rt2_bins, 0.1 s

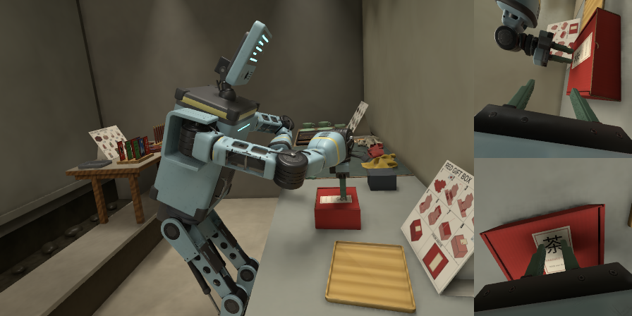R 527 -9 104, 1 0 -100, 3 -100 0, 30. L 407 135 158, 84 -55 -3, -4 0 -100, 70. Base. Camera 535 -1250 546, -31 93 -22, 95 29 -11

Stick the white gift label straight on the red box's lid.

0 125 128 123 128 128 128 185 129 132 130 128 128 128 93 128 128 128
